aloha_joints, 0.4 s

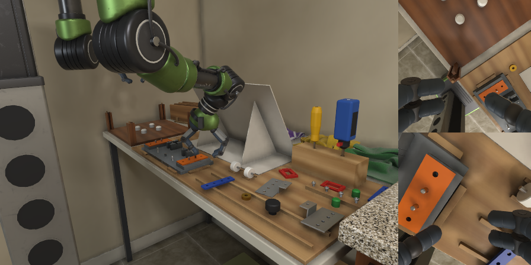R joints -20 -7 85 38 -93 66, 343 -48 64, 2 3 -100, 65 -76 -1, 47, tips 0 -32 130, 12 32 131, -12 32 131. L joints 52 -8 121 43 -109 103, 327 423 264, 0 0 -100, 75 -66 0, 40, tips 0 29 129, 12 -28 131, -12 -28 131. Torso joints 845. Base. Camera -106 -692 366, 53 80 -28, 82 -57 -5
[0.909, -0.142, 2.110, 0.747, -1.910, 1.794, 0.32, 0.000, 0.029, 0.129, 0.012, -0.028, 0.131, -0.012, -0.028, 0.131, -0.351, -0.114, 1.491, 0.669, -1.622, 1.156, 0.37, 0.000, -0.032, 0.130, 0.012, 0.032, 0.131, -0.012, 0.032, 0.131, 0.845, 0.000, 0.000, 0.000]

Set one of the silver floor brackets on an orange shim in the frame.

[0.910, -0.143, 2.111, 0.747, -1.910, 1.794, 0.31, 0.000, 0.029, 0.129, 0.012, -0.028, 0.131, -0.012, -0.027, 0.131, -0.293, -0.100, 1.494, 0.348, -1.893, 0.508, 0.37, 0.000, -0.032, 0.130, 0.012, 0.032, 0.131, -0.012, 0.032, 0.131, 0.845, 0.000, 0.000, 0.000]
